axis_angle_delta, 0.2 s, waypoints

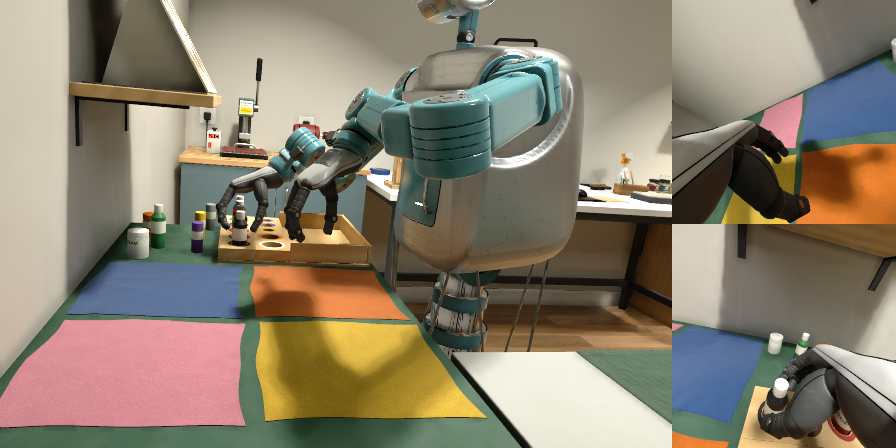R 505 -46 874, 17 44 -88, 94 -35 1, 46, tips 16 16 125, 22 77 125, 4 77 125. L 402 203 930, 0 0 -100, -82 -57 0, 60, tips 15 -10 124, 21 -85 125, 4 -84 125. Base. Camera 570 1006 1131, -24 -94 -22, -97 23 9

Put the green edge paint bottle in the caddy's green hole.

right position: 0.1 -0.2 2.7; rotation: 0.83 0.56 0.01 0.3; gripper: 4.9; thumb: 0.0 -0.2 0.0; index: 0.0 0.2 0.0; middle: 0.0 0.2 0.0
left position: 0.0 0.0 0.0; rotation: -0.21 0.60 -0.77 0.4; gripper: 6.0; thumb: 0.0 0.0 0.0; index: 0.0 0.1 0.0; middle: 0.0 0.0 0.0
base: 0.0 0.0 0.0
